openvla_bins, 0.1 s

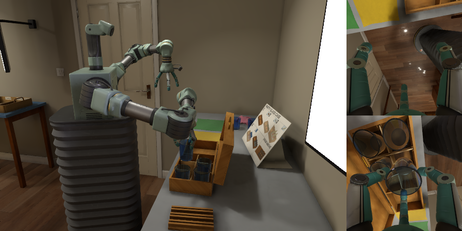R 66 141 1183, 1 96 29, -53 -24 81, 67, tips 0 -43 146, 36 20 146, -36 19 146. L -38 -187 1509, 1 96 29, 13 29 -95, 142, tips 0 82 147, 71 -41 147, -71 -41 147. Base. Camera 670, -1 -96 -29

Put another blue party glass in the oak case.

129 131 129 128 128 128 94 128 128 128 128 128 128 128 128 128 128 128 128 128 128 128 255 128 128 128 128 128 128 128 128 128 128 128 128
